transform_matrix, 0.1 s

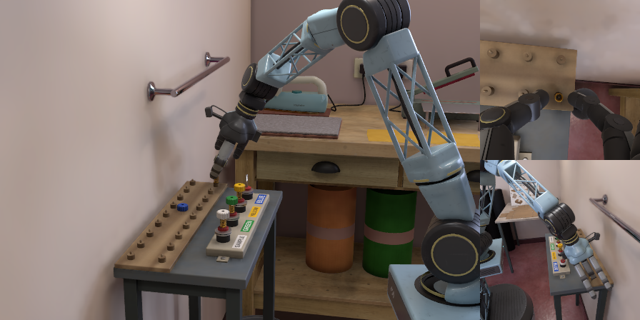R 587 -486 56, 43 -10 -90, -15 -99 4, 26, tips 0 -28 176, 30 124 158, 0 21 178, -30 124 157. Camera 495 1294 607, 2 -96 -28, -100 -2 0
matrix: 0.892 -0.146 0.427 0.587 -0.113 -0.988 -0.102 -0.486 0.437 0.042 -0.899 0.056; gripper: 0.026; thumb: 0.000 -0.028 0.176; index: 0.030 0.124 0.158; middle: 0.000 0.021 0.178; ring: -0.030 0.124 0.157

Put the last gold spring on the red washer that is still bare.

matrix: 0.893 -0.145 0.426 0.587 -0.112 -0.988 -0.102 -0.485 0.436 0.043 -0.899 0.040; gripper: 0.017; thumb: 0.000 -0.023 0.176; index: 0.030 0.125 0.157; middle: 0.000 0.016 0.178; ring: -0.030 0.125 0.156
